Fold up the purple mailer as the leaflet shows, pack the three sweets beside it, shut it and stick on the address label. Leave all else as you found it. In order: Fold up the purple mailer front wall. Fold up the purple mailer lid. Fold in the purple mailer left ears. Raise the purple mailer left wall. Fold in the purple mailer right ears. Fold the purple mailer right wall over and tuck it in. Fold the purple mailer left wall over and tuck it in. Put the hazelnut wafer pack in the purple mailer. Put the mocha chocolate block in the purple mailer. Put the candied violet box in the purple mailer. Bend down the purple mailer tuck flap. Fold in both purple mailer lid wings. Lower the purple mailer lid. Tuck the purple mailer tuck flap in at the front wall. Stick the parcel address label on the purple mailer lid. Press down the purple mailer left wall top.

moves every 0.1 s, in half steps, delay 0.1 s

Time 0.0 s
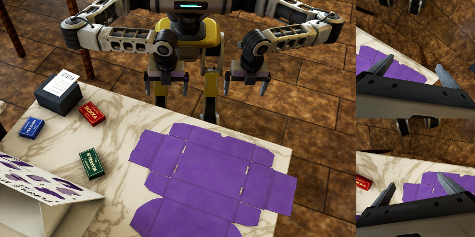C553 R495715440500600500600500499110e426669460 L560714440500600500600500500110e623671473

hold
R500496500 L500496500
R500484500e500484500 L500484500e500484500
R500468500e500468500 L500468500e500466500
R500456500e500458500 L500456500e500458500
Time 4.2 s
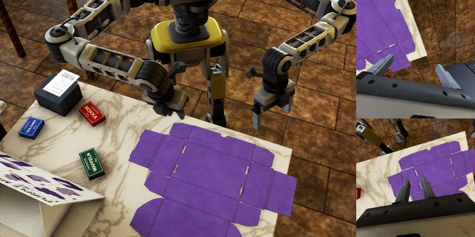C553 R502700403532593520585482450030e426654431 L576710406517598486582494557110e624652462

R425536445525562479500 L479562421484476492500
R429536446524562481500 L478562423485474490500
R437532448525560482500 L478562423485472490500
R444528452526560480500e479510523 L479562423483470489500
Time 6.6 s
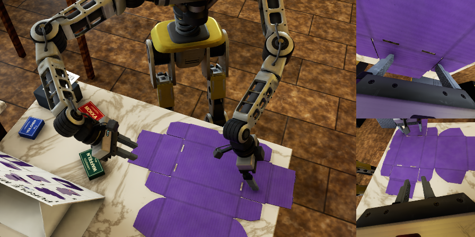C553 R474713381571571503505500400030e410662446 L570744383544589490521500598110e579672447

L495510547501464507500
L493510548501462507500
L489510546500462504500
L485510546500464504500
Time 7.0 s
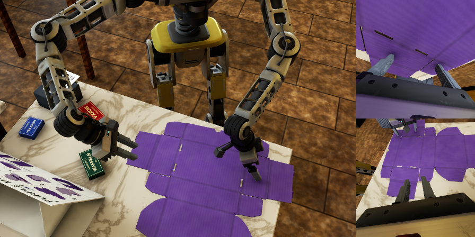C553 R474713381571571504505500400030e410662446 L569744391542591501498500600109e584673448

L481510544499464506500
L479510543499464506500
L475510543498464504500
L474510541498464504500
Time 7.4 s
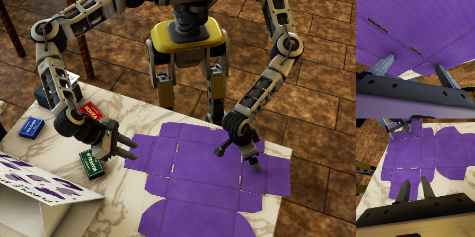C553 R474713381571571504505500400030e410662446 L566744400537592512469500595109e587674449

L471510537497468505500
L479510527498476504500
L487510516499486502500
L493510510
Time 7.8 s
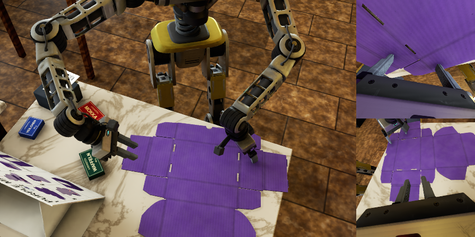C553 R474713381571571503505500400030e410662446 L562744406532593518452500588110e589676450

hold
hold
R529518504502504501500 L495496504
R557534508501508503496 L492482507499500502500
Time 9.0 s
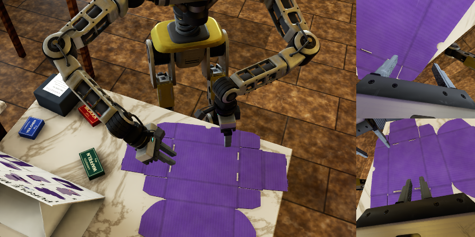C553 R503731386568573493490500401020e418669440 L544737416510600498496503600090e600675453

R536522505501506503500e520500483 L472502515494528515500
R515508501 L487502507499512506500
R504502500 L496502503501504503500
hold
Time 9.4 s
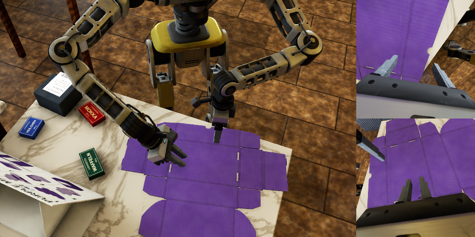C553 R510735387566574491486500401020e422670436 L539737418500600494513506599090e603676454

hold
hold
R497526501 L499518497
R496550503 L499538497
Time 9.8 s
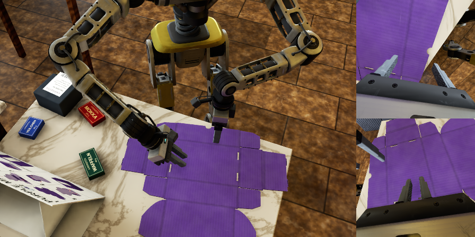C553 R510735387566574491486500401020e422670436 L538737418499600494514506599090e603677454

R499550502 L499540497
R500534500 L498528495
R500520500 L498514490
L498506487
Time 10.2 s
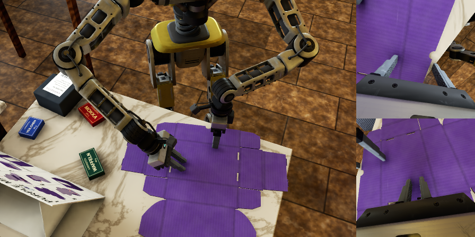C553 R510743387567574491486500401020e424675437 L538744418499600494514506599090e601680455

L498504483
L499502481500500500500
L499490481511500497500
L499478484522500496500
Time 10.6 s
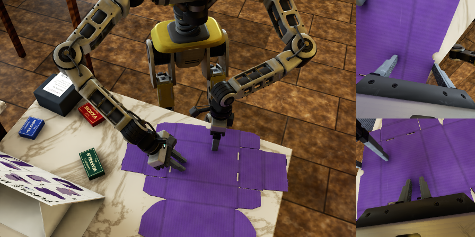C553 R510743387567573491486500401020e424675437 L538745416500600497514503599091e600680454

R499520502501500503500 L496470482529498497500
L496472482531498496500
L497474480530500495500
L499478481525502495500
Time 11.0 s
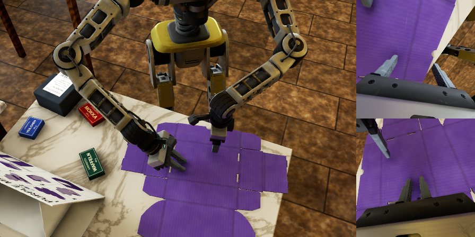C553 R510743387567573490486499401020e424675437 L537740413502599516513484598090e590676450

L501484498504500500500
L504488518480500503500
L506500528470500505500
L504514527470500505500
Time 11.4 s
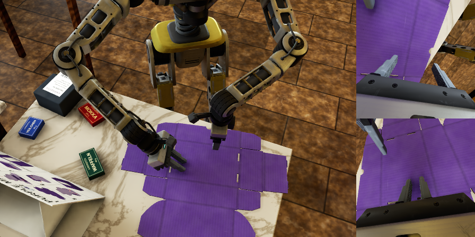C553 R510743387567573490486500401020e424675437 L538735413503598520514480597090e590674449

L503526524470500505500
L503530520470500505500
L502526508470500505500e533522522
L499516497473500504500
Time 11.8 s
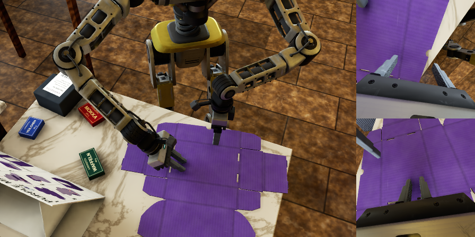C553 R510743387567573490486499401020e424675437 L538740419499600493514507599090e602677454

L498508495485500503500
L500504496495500502500
hold
hold
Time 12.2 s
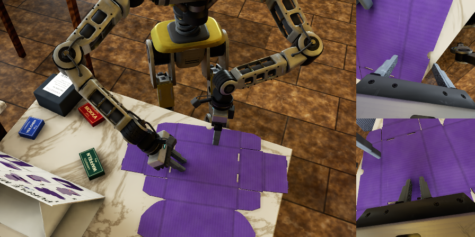C553 R510743387567573490486499401020e424675437 L538742418497598482514518597090e605679457

hold
hold
hold
L499502497
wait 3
R503520511 L504498505493500501503
R506520519 L508494511487500502505
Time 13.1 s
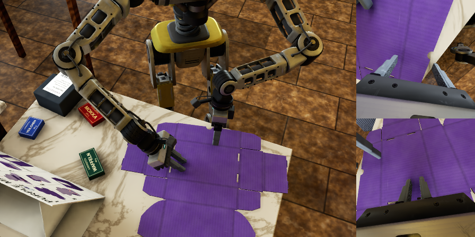C553 R510743387567573490486499401020e424675437 L538742418497598482514518597090e605679457

R509520525 L510492515486500501500
R511520531 L509490516486500501500
R510520532 L508492515485502503500
R510520532 L508492515485502503505
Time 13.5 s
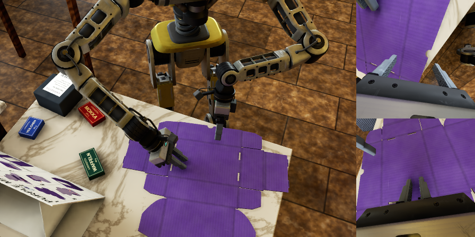C553 R511743389567573489485498401019e423674437 L540740421496596472513528595095e610679459

R510520532 L509492516485500503500
R511520531 L509492514486500501500
R509520525 L505494507491500500500
hold
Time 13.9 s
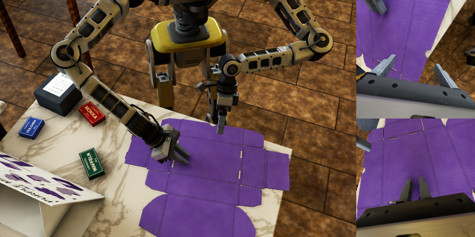C553 R513743393567573489485498401019e422674437 L542738425494591460514540590100e615680463

hold
hold
R501522514 L534508487504502500497
L568516475509504500495
L577520471510504498500
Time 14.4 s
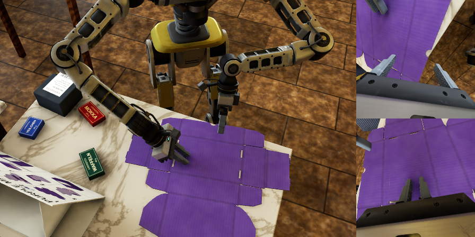C553 R513743393567573489485498401019e422674437 L545738424494592461514540591097e617679464

L565524471508504498500
L536528471507504499500
L510528473
L497516480503500499500
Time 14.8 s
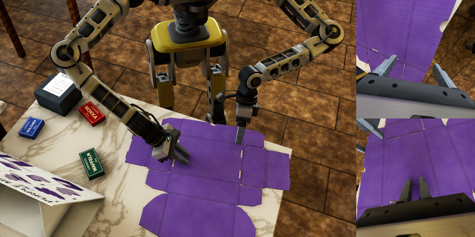C553 R513743393567573489485498401019e422674437 L558743418494594467517534593095e624677469

L497502485
L498488487503500499500
L498480490504500500500
L496474486504500500500
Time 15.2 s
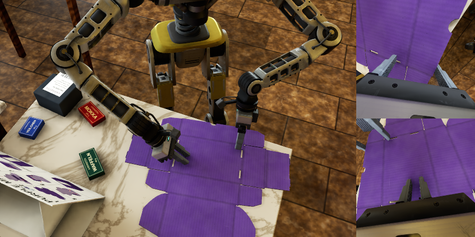C553 R513743393567573489485498401019e422674437 L558745415494595469518532593096e622677467

L495474484505500498500
L492474480507498499500
L486472479506498501482
R500524513 L472472485507500499500
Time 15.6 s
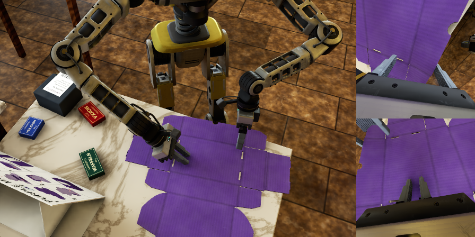C553 R513743393567573489485498401019e422674437 L558741413496596474518526595096e620674464

L454472489507500499460
L444478495512498499473
L448490504518498496460
L453496511522500496463
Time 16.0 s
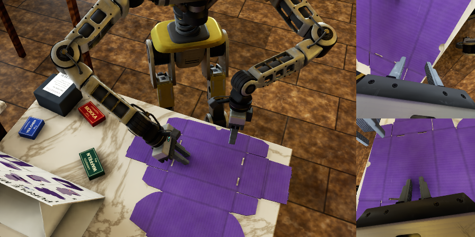C553 R513743393568573489485498401019e422674437 L550735410496598480518520596051e612672458

L458502514522500496500
L477504508515500497500
hold
L500500500
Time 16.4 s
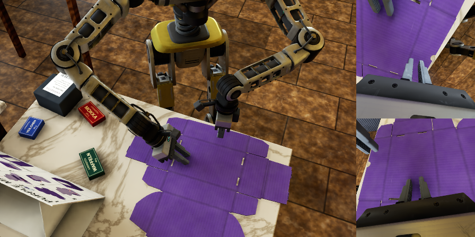C553 R513743393568573489485498401019e422674437 L541735413500600496518504598014e602672452

L498500499499500502486
hold
L501502498
hold
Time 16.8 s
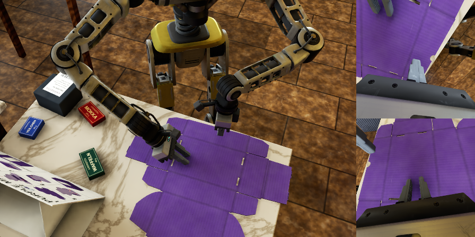C553 R513743393568573489485498401019e422674437 L541734413499600496518504598000e602672452

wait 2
R501506507 L505502507493502501510
R506492506505502503500 L509502516485504503519
R524490506501514498500 L512502520484504505500
R539492507497524494500 L513502518484504505509
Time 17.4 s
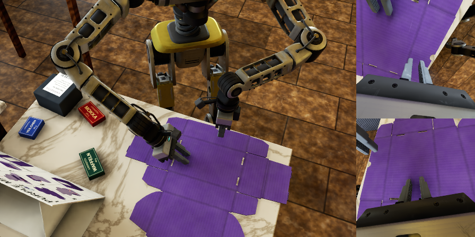C553 R514743394567574490485500401020e423673437 L542735415498600491519509598019e606672454

R537506511498522492500 L513502518482504504500
R528512508499516493500e513508493 L510502519482504504510
R515522506500508496500e512510495 L510502519484504505500
R507528504 L513504518484502505509
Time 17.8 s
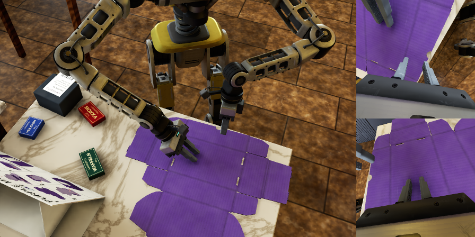C553 R521743395568570478470500405020e425673435 L544735419494597477522523595038e614673459

R501530512 L514504516482502504500
R499530524 L512504516482504504510
R500530530 L509502516484504505500
R501530528 L511502517484504505509
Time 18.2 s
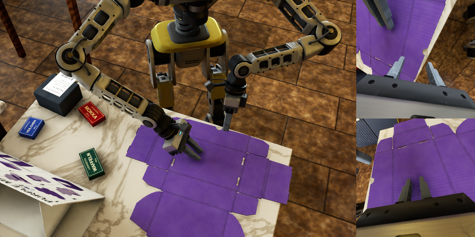C553 R524743397570567477469499405020e425675436 L547735423490593464523537590057e620675464

R501530528 L511502517482504504500
R501530528 L513502518484504505510
R501530528 L511502517484504505500
R501530528 L511502517482504504509
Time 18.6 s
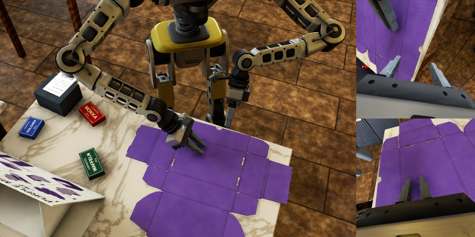C553 R526743402571567477469499405020e425678438 L549735427486588454524548584076e626677471

R499530527 L511502517482504504500
R499530527 L512500516485504503500e521502529
R496530516 L507500508492502502500
hold
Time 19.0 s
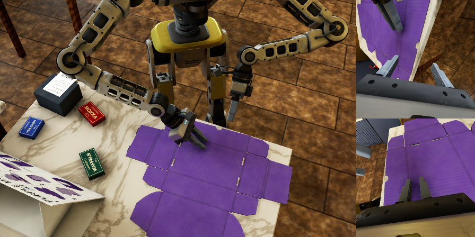C553 R528743408571567477469499405020e424681439 L551735431482580443525560576085e631679479

hold
L501502498
R491526504
R495512502
R495498497504502509500
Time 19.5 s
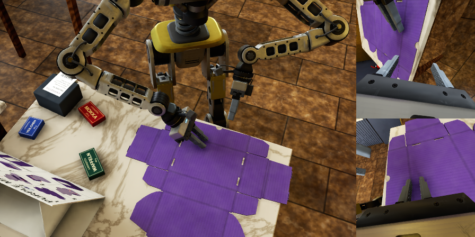C553 R528743409571567477469500405020e424682440 L552735432481579442525562575085e632679479

R491492484506502514500e511474479
R485492469508500520500
R479500464507500524500
R479508466507500524500
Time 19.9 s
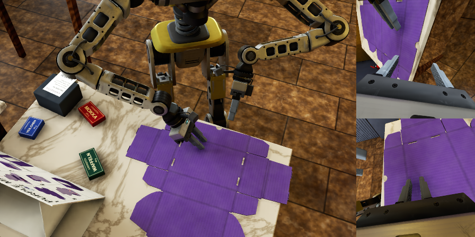C553 R526742405563575479468500405020e426677436 L552735432481579442525561575085e632679479

R486516479
R494522494502500505500
R502518510
R506518519
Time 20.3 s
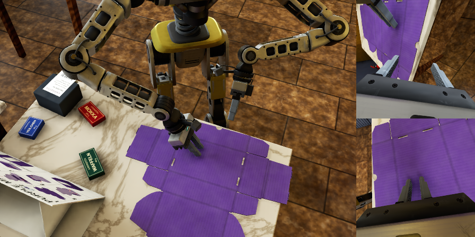C553 R524743401555581482469500405020e429674433 L552735432481579442525561575085e632678479

R509518530
R511518535
R510520537
R510520537
